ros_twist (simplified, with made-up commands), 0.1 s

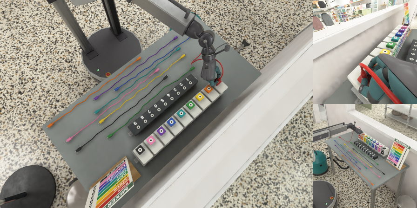R 936 229 147, 56 41 -72, 44 -88 -17, 0, tips 16 36 104, 20 58 103, 7 33 70, -8 29 64, -17 31 56. Base. Camera 1008 -258 948, -20 18 -96, 61 79 2

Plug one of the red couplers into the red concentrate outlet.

twist: {linear: {x: -0.006, y: -0.002, z: 0.013}, angular: {x: 0.00, y: 0.00, z: 0.00}}
gripper: {position: 0.000}
thumb: {thumb_x: -0.008, thumb_y: -0.052, thumb_z: 0.041}
index: {index_x: -0.008, index_y: 0.043, index_z: 0.037}
middle: {middle_x: 0.000, middle_y: 0.000, middle_z: 0.000}
ring: {ring_x: 0.000, ring_y: 0.000, ring_z: 0.000}
little: {little_x: 0.000, little_y: 0.000, little_z: 0.000}
cmd_vel: {linear: {x: 0.000, y: 0.000}, angular: {z: 0.00}}
